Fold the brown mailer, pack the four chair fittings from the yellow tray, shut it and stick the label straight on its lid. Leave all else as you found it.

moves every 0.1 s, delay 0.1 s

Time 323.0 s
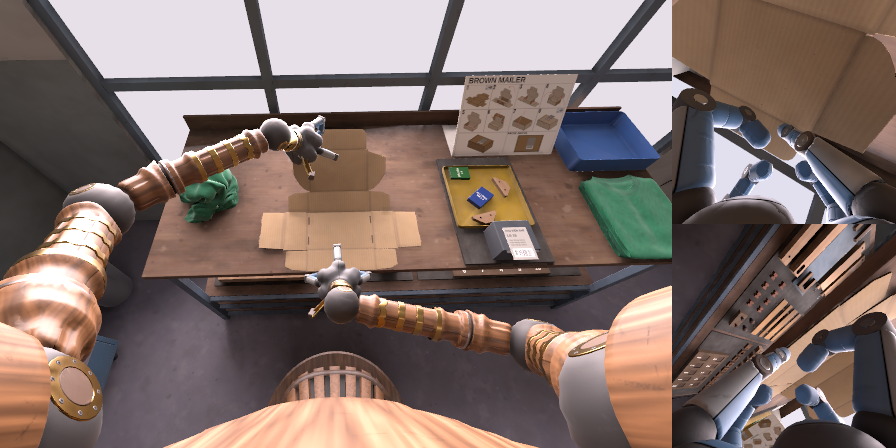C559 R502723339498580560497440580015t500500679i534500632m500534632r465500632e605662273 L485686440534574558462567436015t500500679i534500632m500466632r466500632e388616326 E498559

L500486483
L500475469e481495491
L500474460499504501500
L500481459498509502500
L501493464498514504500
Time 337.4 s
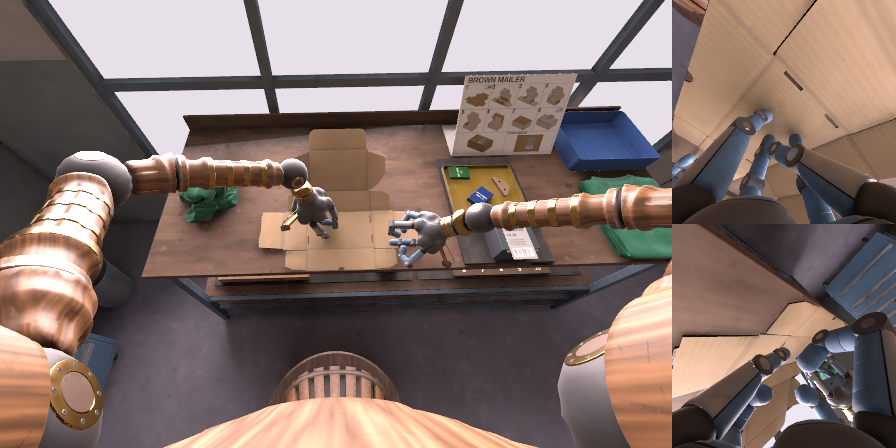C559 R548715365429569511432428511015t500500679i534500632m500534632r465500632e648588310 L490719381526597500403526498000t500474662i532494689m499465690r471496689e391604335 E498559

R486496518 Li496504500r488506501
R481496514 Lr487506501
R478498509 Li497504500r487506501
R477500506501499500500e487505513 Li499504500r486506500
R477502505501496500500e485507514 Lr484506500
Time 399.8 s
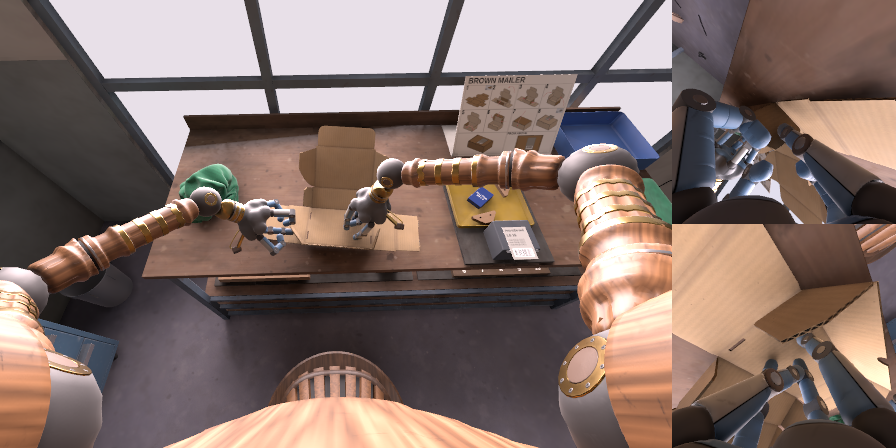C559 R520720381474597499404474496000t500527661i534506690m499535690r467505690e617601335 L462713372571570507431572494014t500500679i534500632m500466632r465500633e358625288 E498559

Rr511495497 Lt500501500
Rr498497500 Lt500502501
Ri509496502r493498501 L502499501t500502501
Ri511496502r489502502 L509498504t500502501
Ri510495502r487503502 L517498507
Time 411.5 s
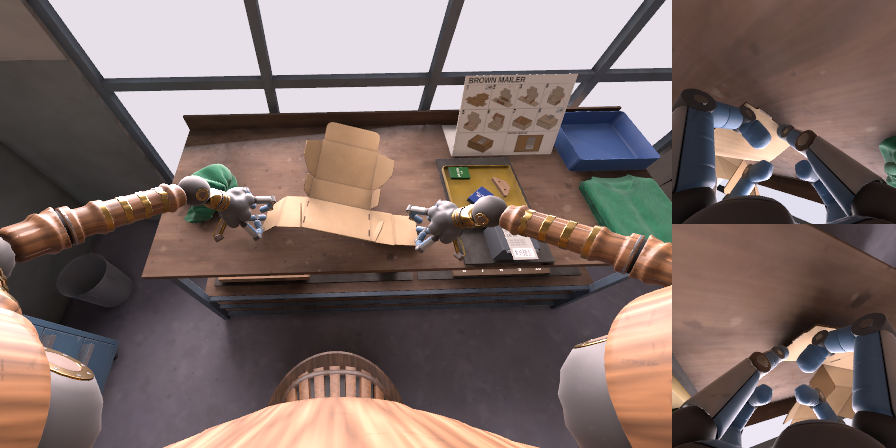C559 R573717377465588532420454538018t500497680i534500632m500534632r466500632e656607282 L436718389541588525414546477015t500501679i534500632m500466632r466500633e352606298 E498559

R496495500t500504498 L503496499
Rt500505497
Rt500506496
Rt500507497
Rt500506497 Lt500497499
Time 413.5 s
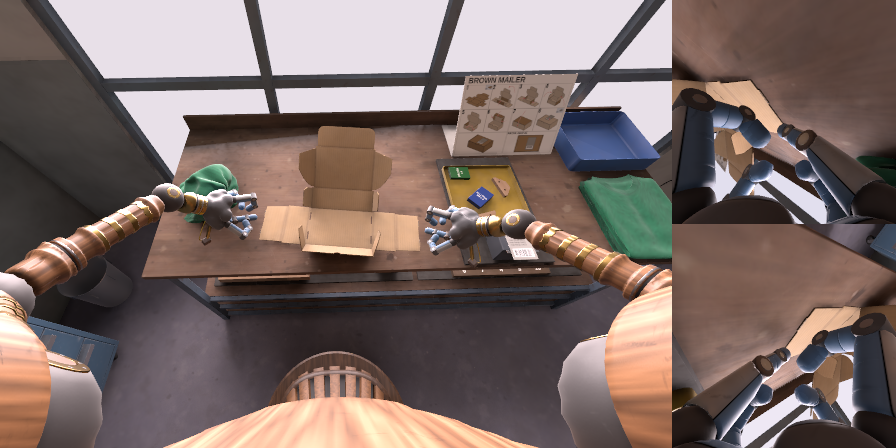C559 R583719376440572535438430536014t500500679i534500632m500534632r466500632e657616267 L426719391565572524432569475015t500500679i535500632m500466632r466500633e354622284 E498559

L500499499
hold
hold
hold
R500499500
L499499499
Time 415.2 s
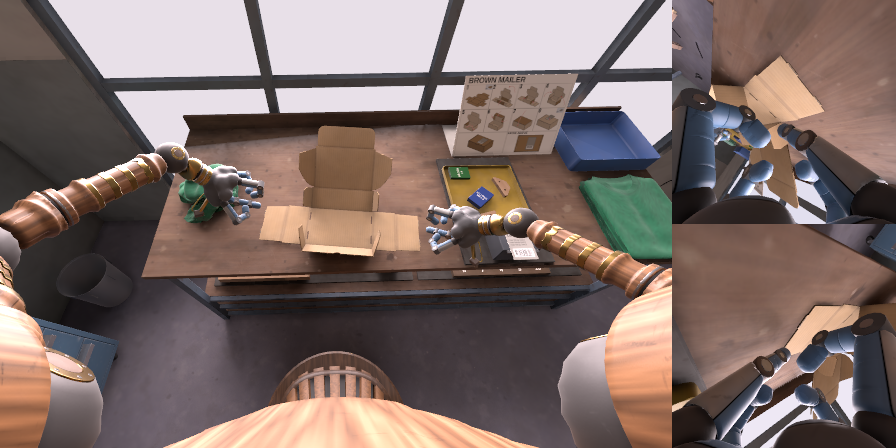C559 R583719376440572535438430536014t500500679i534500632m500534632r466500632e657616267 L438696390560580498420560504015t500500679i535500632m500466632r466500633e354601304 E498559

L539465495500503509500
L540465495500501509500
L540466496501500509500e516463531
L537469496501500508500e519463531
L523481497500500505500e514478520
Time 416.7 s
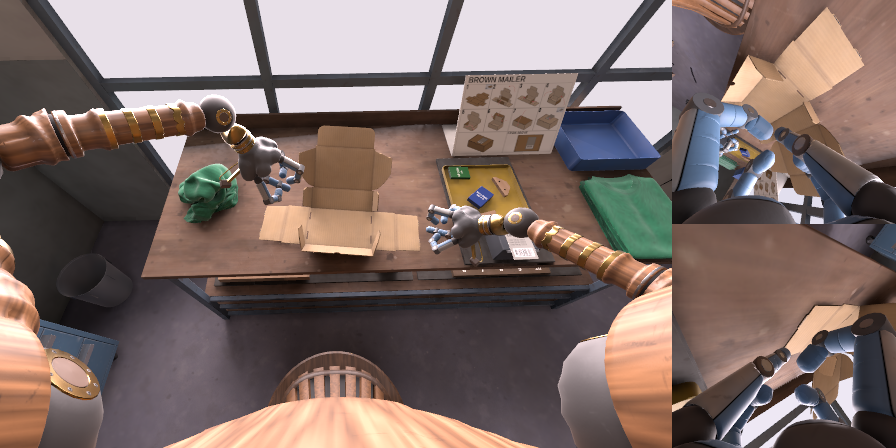C559 R583719376439572535438430536014t500500679i534500632m500534632r466500632e657615267 L462675388542591496410542508000t500488672i531498668m500469669r469499668e361578321 E498559

hold
Lt500495495
Lt500497497m500502500r503500500
Lm500504499
L509501494500501502500t500499499
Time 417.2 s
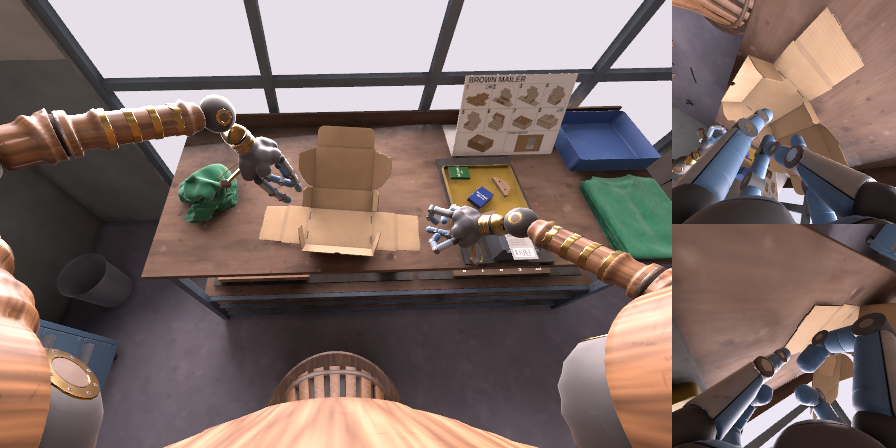C559 R583719376440572535438430536014t500500679i534500632m500534632r466500632e657615267 L462674388542591496410542508000t500473661i532495689m499464691r468497690e361578321 E498559

L526504485501501505500
L539507479501500507500e526489525
L543509479501500508500t500496496e533490529
L542514487501500507500e538499529
L538523498501500506500t500496496e542508528
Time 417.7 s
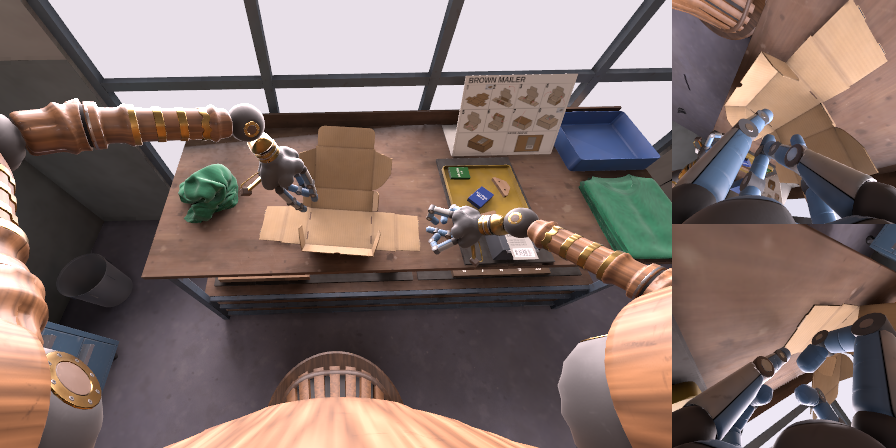C559 R583719376439572535438430536014t500500679i534500632m500534632r466500632e656615267 L479679380532595497406532509000t500473661i532495689m499465690r468497690e375574334 E498559

L533529506500500505500t500496496e545515526
L528533510500500504500e541520520
L521537509501500503500m500503499e534524513
L512542505e525528506
L504545502e518530501
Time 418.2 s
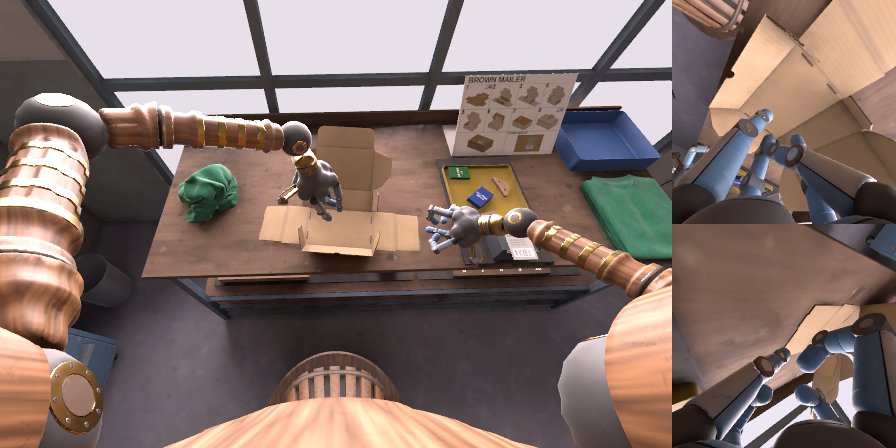C559 R582719376439572535438430536014t500500679i534500632m500534632r466500632e656615267 L495698383524597497403524509000t500472660i532495689m499464690r468497690e395585343 E498559

L499546501m500501500e514530498
L498540501
L498527500
L498517499
L498515499
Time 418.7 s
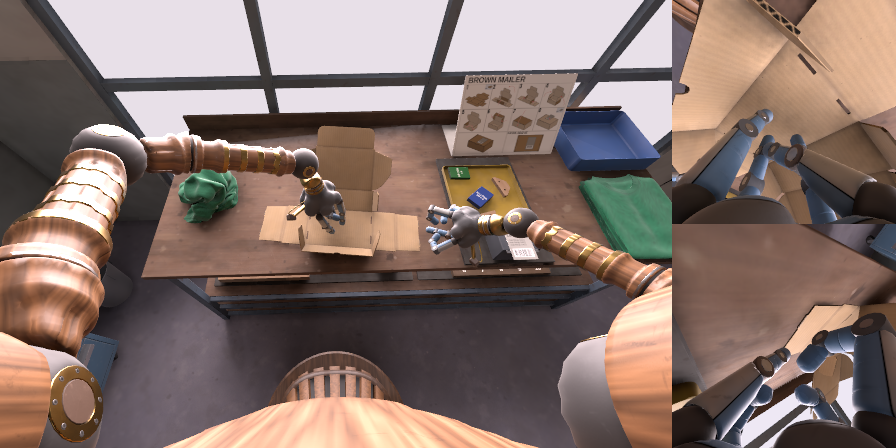C559 R582719376440572535438430536014t500500679i534500632m500534632r466500632e656615267 L495718384524597497403524509000t500472660i532495689m499463690r468497690e400598341 E498559

L499513499
L499513496
L500514497
Lr497502501
Lr497503501
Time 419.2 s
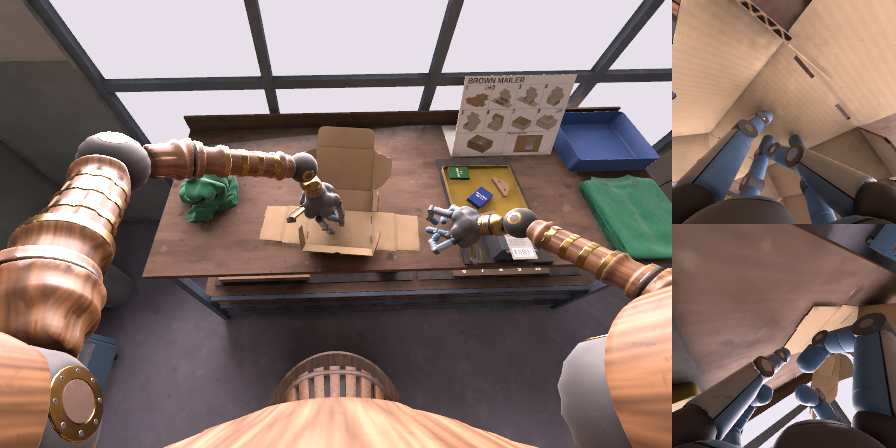C559 R582719377439572535438430536014t500500679i534500632m500534632r466500632e656616268 L495720386524597498403525509000t500472660i532493689m499463690r470494689e400599342 E498559

Li500503501r496504501
hold
R498501500 Lr495504501
R495505501 Li497503499r494505501
R495508502 Li494503498
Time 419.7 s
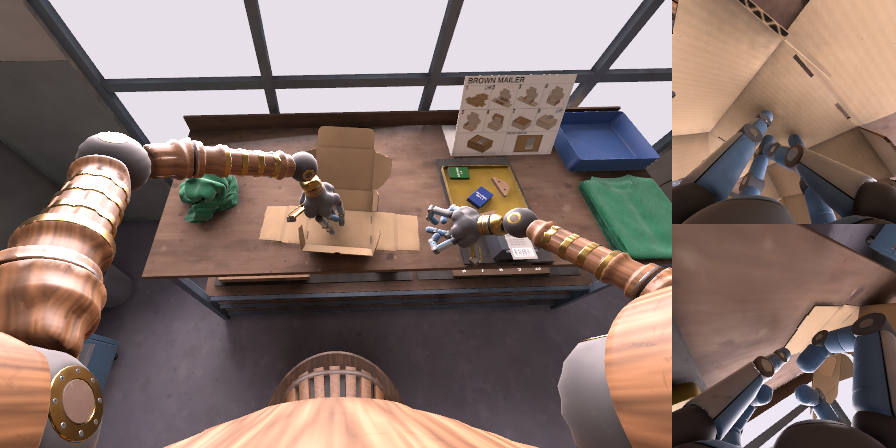C559 R582719377439572535438430536014t500500679i534500632m500534632r466500632e656616268 L495720386525597498403525509000t500472660i531493690m499463690r471495689e400599342 E498559

R497508501 L500514496i496503498r493505501
R499506500 Li501503500
R499504500 Li503504500r496505501
R499503500 Lr498505501
R499502500 Lr498506501
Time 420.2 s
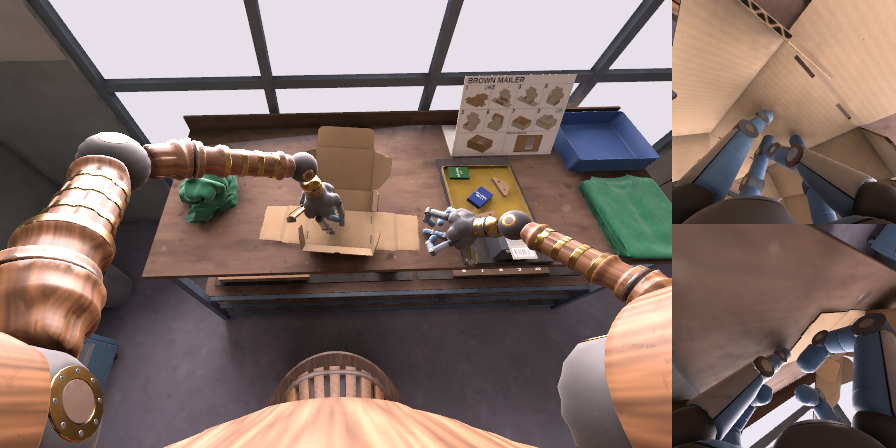C559 R581724378439572535438430536014t500500679i534500632m500534632r466500632e654620269 L495720386525597498404525509000t500472660i532494689m499463690r469495689e400599342 E498559

R498500500t500499500 Li502504501
R494499500 Lt500496497i503504501m500503500r496506501
R491499501 Li502504501
R489500501 Lt500499499i500504500m500505499r496506502
R489500500t500498501 Li499504500m500504499r494506502
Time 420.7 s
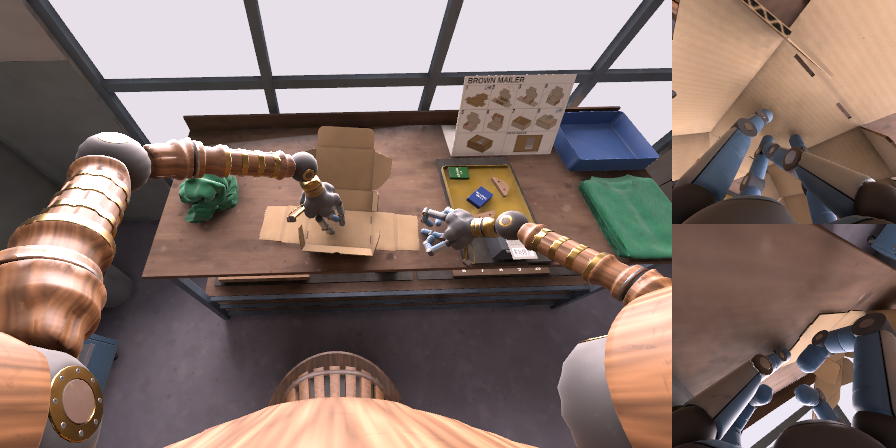C559 R578724378439572535438430536014t500501678i534500632m500534632r466500632e653620271 L495720386525597498404525509000t500471660i532495689m499461691r470496689e400599342 E498559

R489499500 Lr493506502
R491499500 Li498504500m500504499r497506501
R492500500500499500500 Lt500500499r491506501
Li500503501
Li500502501
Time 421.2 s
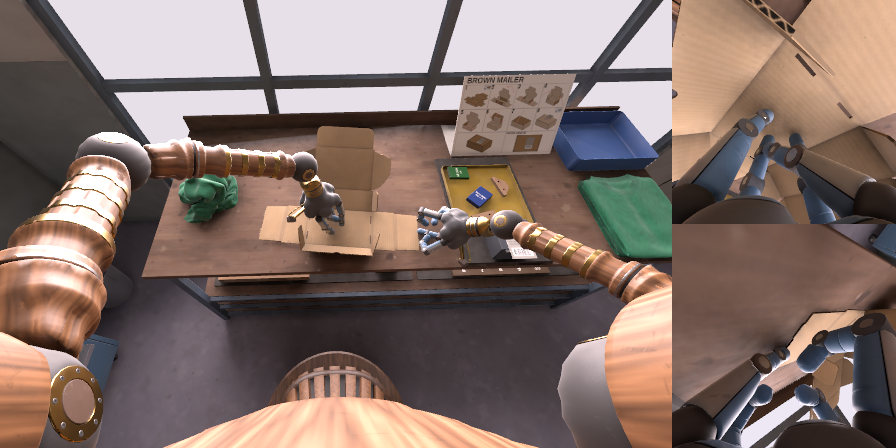C559 R576723379440572535437431536015t500499679i534500632m500534632r466500632e653619272 L495720386524597498403525509000t500473660i532496689m499464690r471497689e400599342 E498559

Lt500495496r491505502
R492500500499500498500e501493511 Li499502500r492505502
R491497500499500495500t500501500e506477523 Li495502498
R490494500499499492500e507470528 Lt500500499i503502500m500503499r490505502
R490492500499499490500e504474525 Lt500500499m500502499
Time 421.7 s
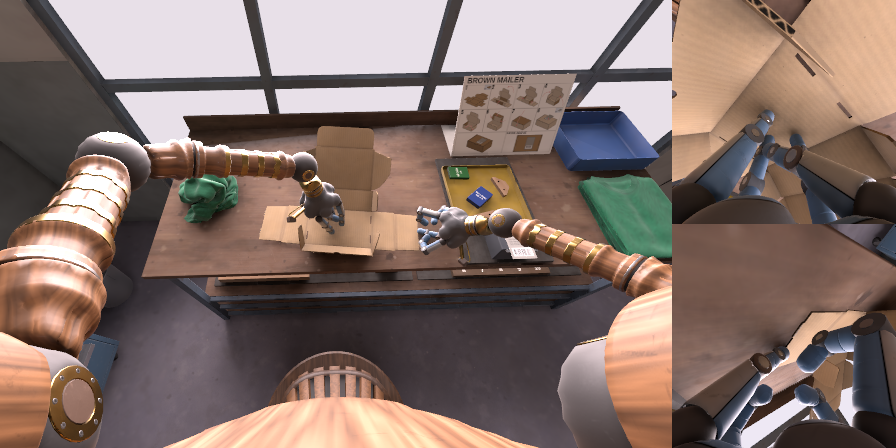C559 R575722379445576535433435536018t500497681i534500632m500534632r466500632e656610280 L495720386525597498404525509000t500471659i530495690m499463690r469497689e400599342 E498559

R490491499499499490500t500503498e501482520 Li504502500
R490491499499499491500t500504498e499485518 Lr490505502
R490491499498499492500t500506497e498488517 Lt500499500m500503500
R490491499498500492500t500509495e497493514 Li500503500r489506502
R489492499499500492500e496497512 Lt500498498
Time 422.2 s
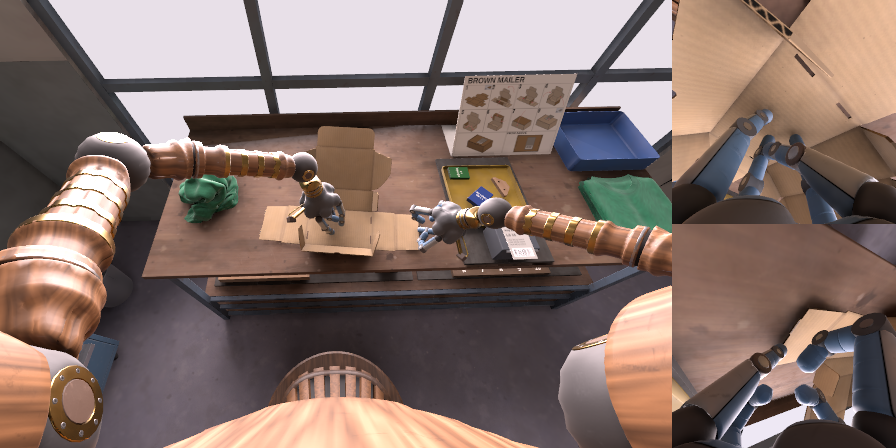C559 R574718378460586533422449537021t500493682i534500632m500534632r466500632e656601287 L495720386525597498404525509000t500472660i532495689m499464690r470496689e400599342 E498559

R488491499499500492500t500511494 Lt500500499m500502499r490506502
R489493500499500494500t500512493 Li499503500m500503499r491506502
Rt500512493 Lt500497497r492506502
R493500500500499500500t500512493 Lt500498499
R493500500t500512493 Lt500499499i499502501m500499500
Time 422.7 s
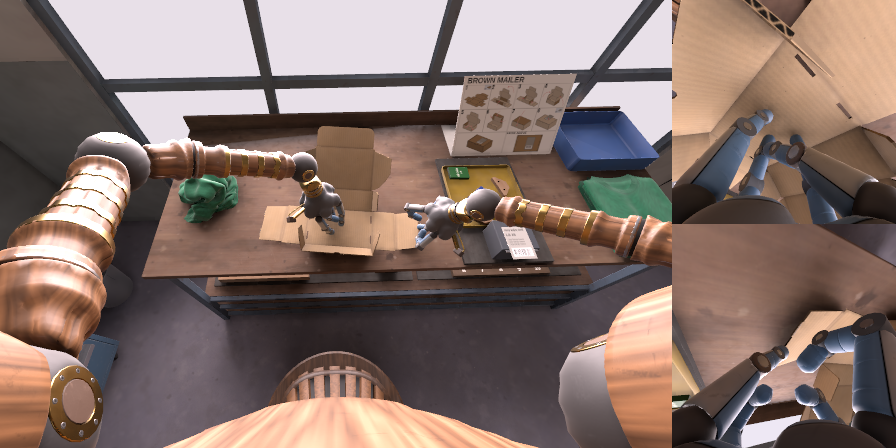C559 R573715379471590532417459538017t500498680i534500632m500534632r466500632e656601290 L495720386525597498404525509000t500472659i532495689m499465690r469496689e400599342 E498559

Lm500502500
R490498500499500499500 Li500502501m500502500r492506502
R486493500499500494500t500510494 Lt500498498i503502501m500506499
R482490501499499491500 Lt500498499i504502501m500502500
R480489501499499489500 Lm500503500r491506503
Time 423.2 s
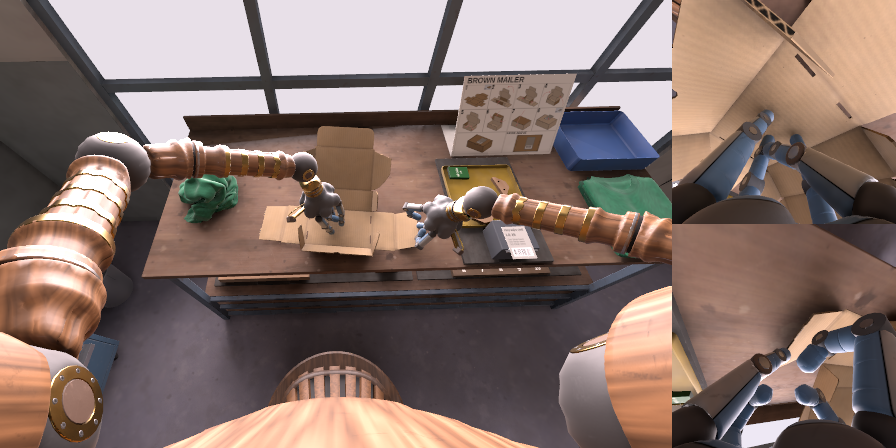C559 R572713379477592532414466538013t500501678i534500632m500534632r466500632e654600294 L495720386524597498403525509000t500472660i530495690m499464690r469496689e400599342 E498559

R478490501499500488500t500508495
R477491501499500487500 Lt500499499m500505499r489506503
R480495502499500490500t500505497 Lm500503499
R489499501 Lt500499499i507502501m500505498r487506502
Lt500500499i508502501m500504499r494507501
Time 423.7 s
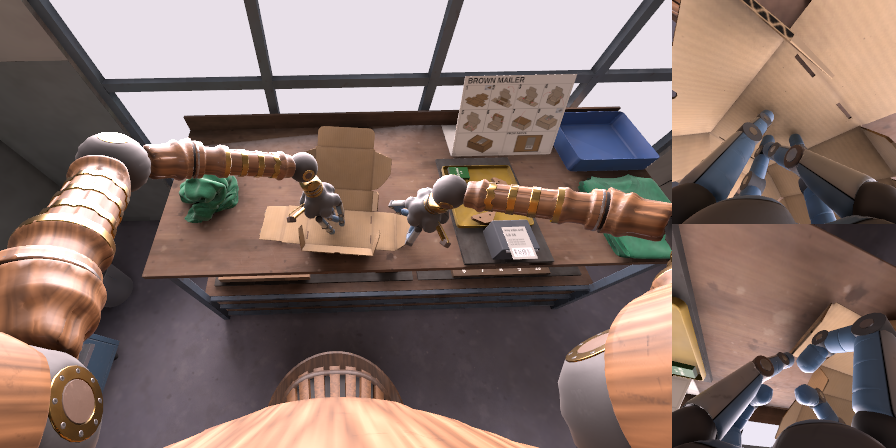C559 R565707379497595530409485538005t500509673i534500632m500534632r466500632e648599307 L496720386525597498404525509000t500472660i530494690m499463691r470496690e401599342 E498559

Rt500498501 Li505503501m500503499r486507502
Rt500497502 Li505503501m500501500
R493500501499500498500t500496503 Lt500499499r485507502
R486496501499500494500t500494504 Lm500502500
R481495501499499492500t500493504 Lt500498499i506502501m500502500r484507502
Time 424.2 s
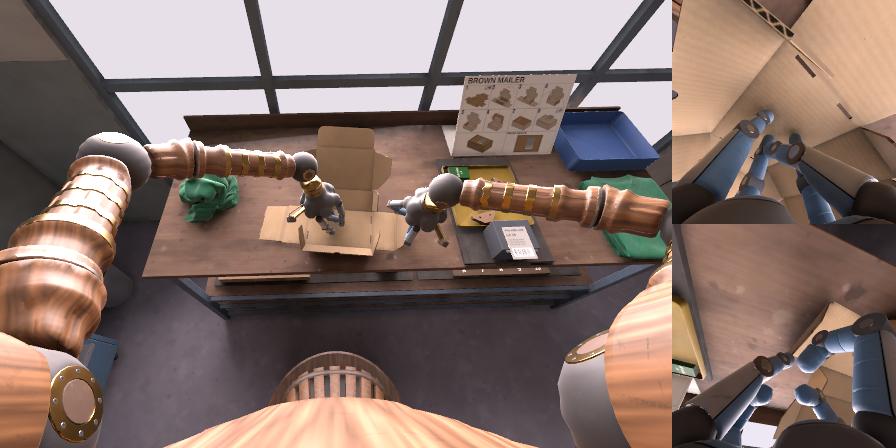C559 R563706379499595530409487538008t500507675i534500632m500534632r466500632e645599310 L495720386525597497404525509000t500473660i530495689m499464690r471496690e400599342 E498559

R480496501499499493500t500493504 Lm500503500
R481496501500500499500t500494504e487501515 Lm500505499
R481496501500500507500t500495503 Lt500499499i504502501r483507502
R485498500500499513500 Lm500504499r482507501
R491501499499497515500t500498501 Li503503501m500504499
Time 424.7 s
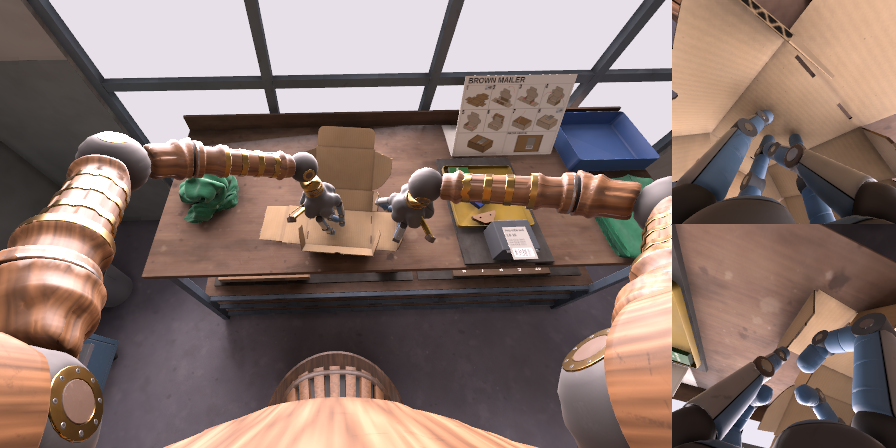C559 R554703380499596530408487538017t500497681i534500632m500534632r466500632e642599313 L496720386525597497404525509000t500472660i531495689m499464690r471496690e401599342 E498559

R495503498498496517500t500497501 Lt500500499i503503501m500503499r481507501
R496503499498495517500t500497501 Li503503501r482507502
R494505499499496517500t500497501 Lr485507503
R492508500500498518500t500501499 Lt500499499m500501500r486507503
R490510500501499519500t500503498e507513479 Lm500501500r487507503
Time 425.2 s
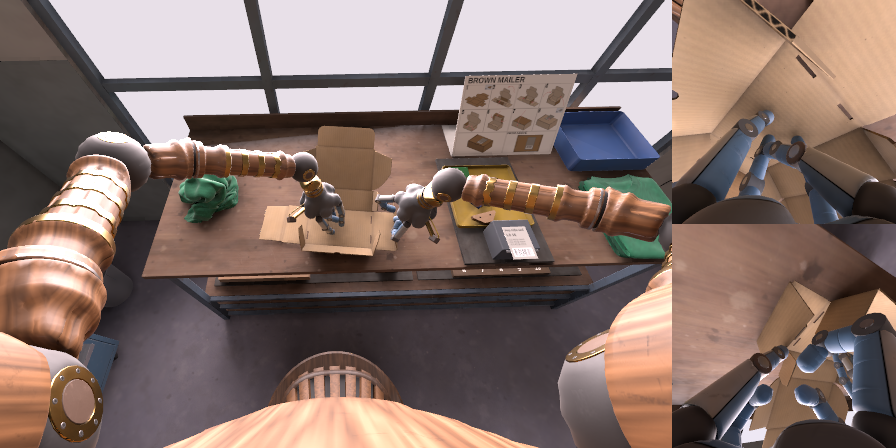C559 R550705380468591526414461532019t500496681i534500632m500534632r466500632e649603301 L496720386525597497404525509000t500473660i530495689m499465690r466496688e400599342 E498559

R490510501502500519500t500503498 Lt500498499
R492508501502500516500t500502499 Lm500503499r487508504
R493506500501500512500t500502499 Li505502502r488508504
R501502500501500508500t500502499 Lr479507504
R511498500501500506500 Li506502502m500502500r484507503
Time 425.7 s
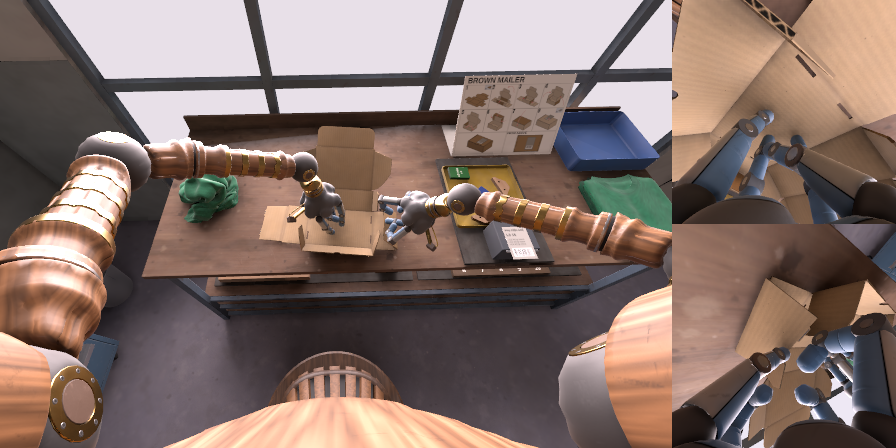C559 R545708380444578528428437531015t500500678i534500632m500534632r466500632e651608293 L496720386525597498404525509000t500472660i530495689m499464690r468497689e400599342 E498559

R518497499500500506500 Li507502502r486507503
R521497498500500506500 Lm500502500r485507503
R520498498500500505500e506506480 Li510502502
R518501498 Li508502501m500504499r485507503
R517503498t500500501 Li509502501
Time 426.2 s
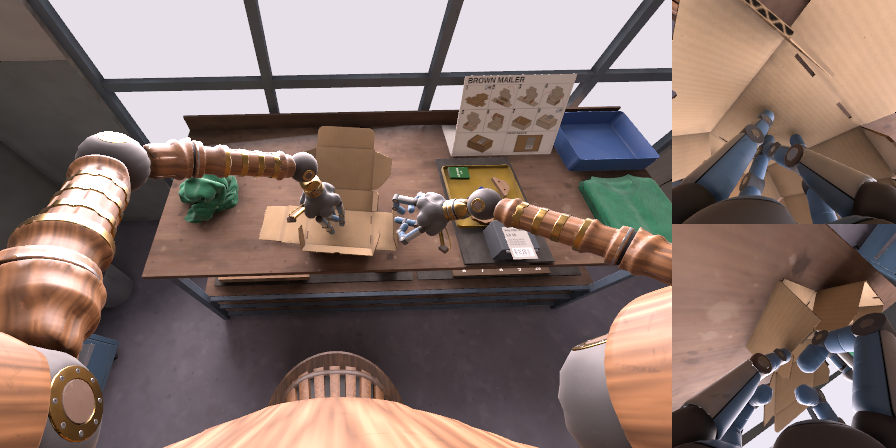C559 R554707379437572529435431530013t500501678i534500632m500534632r466500632e654609285 L495720386525597498404525509000t500472660i530495690m499463691r469497689e400599342 E498559

R518503499
R517505499t500499501 Lm500502499
R516509498 Lt500500499i508502502r486507503
R516512498t500499500e499507492
R515512499 Lt500499499m500503500r487507503
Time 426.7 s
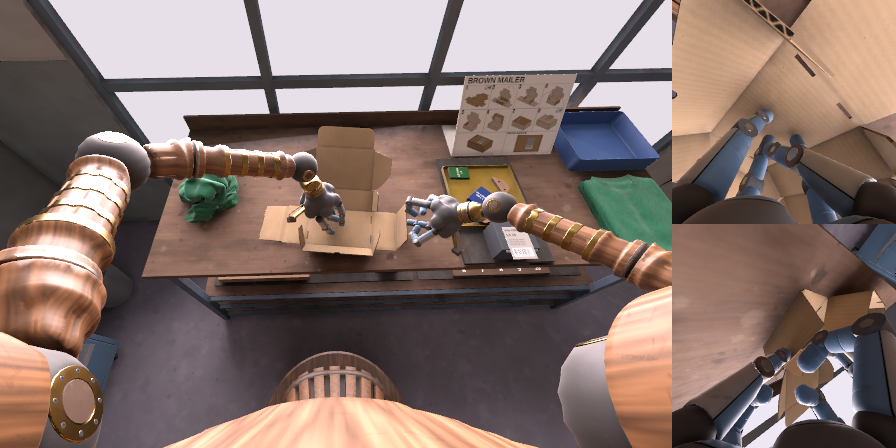C559 R565710378437572529435430530014t500500679i534500632m500534632r466500632e655613277 L495720386525597498404525509000t500472659i531495689m499464690r469496689e400599342 E498559

R514508500500497498500 Lr486507503
R510501500499493495500 Lt500498499m500504500r485507503
R508496501498490493500 Li509502502m500503500
R508495501498489493500 Lt500499499m500504499r483507503
R508495501498489493500 Lt500500499m500504499
